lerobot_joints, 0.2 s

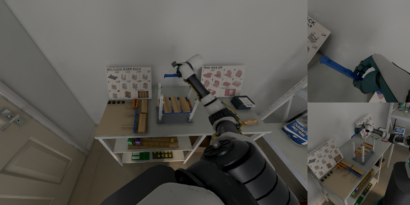R joints 23 53 96 28 -71 35, 532 -565 315, 26 -10 -96, 83 -49 27, 7, tips 15 35 124, 25 57 125, 7 58 125, -10 43 56, -22 42 51. Torso joints 457. Base. Camera 60 -49 712, 59 -37 -71, -53 -85 0
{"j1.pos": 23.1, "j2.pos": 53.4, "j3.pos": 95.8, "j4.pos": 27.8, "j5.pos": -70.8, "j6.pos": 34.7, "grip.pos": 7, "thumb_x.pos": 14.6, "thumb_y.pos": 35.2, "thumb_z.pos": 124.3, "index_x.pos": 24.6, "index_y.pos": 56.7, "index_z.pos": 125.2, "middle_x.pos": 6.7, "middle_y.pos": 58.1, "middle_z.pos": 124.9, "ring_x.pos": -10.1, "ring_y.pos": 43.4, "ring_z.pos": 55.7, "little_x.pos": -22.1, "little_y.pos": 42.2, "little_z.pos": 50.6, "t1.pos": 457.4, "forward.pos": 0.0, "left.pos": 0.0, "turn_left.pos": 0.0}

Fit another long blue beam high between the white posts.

{"j1.pos": 23.6, "j2.pos": 52.6, "j3.pos": 96.1, "j4.pos": 27.3, "j5.pos": -72.0, "j6.pos": 34.3, "grip.pos": 0, "thumb_x.pos": 17.4, "thumb_y.pos": 51.3, "thumb_z.pos": 119.2, "index_x.pos": 21.8, "index_y.pos": 48.6, "index_z.pos": 122.4, "middle_x.pos": 5.5, "middle_y.pos": 51.1, "middle_z.pos": 122.0, "ring_x.pos": -10.2, "ring_y.pos": 43.7, "ring_z.pos": 55.6, "little_x.pos": -21.7, "little_y.pos": 42.2, "little_z.pos": 50.5, "t1.pos": 457.4, "forward.pos": 0.0, "left.pos": 0.1, "turn_left.pos": 0.0}
